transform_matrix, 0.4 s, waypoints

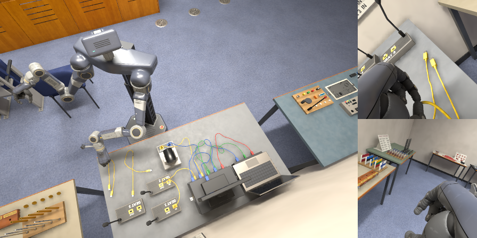R 412 -472 475, 47 -2 -88, 61 -72 34, 18, tips 15 24 124, 15 70 126, 6 44 74, -10 40 66, -21 39 59. L 567 45 119, 6 5 -100, -82 -57 -7, 0, tips 18 -38 107, 19 -51 108, 7 -45 63, -10 -43 56, -22 -41 51. Base. Camera 666 651 1477, -40 -13 -90, -31 95 0
right matrix: 0.643 0.607 0.466 0.412 0.694 -0.720 -0.019 -0.472 0.324 0.336 -0.884 0.475; gripper: 0.018; thumb: 0.015 0.024 0.124; index: 0.015 0.070 0.126; middle: 0.006 0.044 0.074; ring: -0.010 0.040 0.066; little: -0.021 0.039 0.059
left matrix: 0.572 -0.818 0.056 0.567 -0.820 -0.570 0.049 0.045 -0.008 -0.074 -0.997 0.119; gripper: 0.000; thumb: 0.018 -0.038 0.107; index: 0.019 -0.051 0.108; middle: 0.007 -0.045 0.063; ring: -0.010 -0.043 0.056; little: -0.022 -0.041 0.051
base: 0.000 0.000 0.000

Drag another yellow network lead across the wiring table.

right matrix: 0.643 0.607 0.466 0.412 0.694 -0.719 -0.021 -0.472 0.323 0.337 -0.884 0.474; ring: -0.010 0.041 0.066
left matrix: 0.572 -0.820 0.009 0.522 -0.820 -0.572 0.007 0.007 -0.001 -0.011 -1.000 0.050; thumb: 0.018 -0.048 0.101; index: 0.021 -0.043 0.102; ring: -0.010 -0.043 0.055; little: -0.021 -0.041 0.051
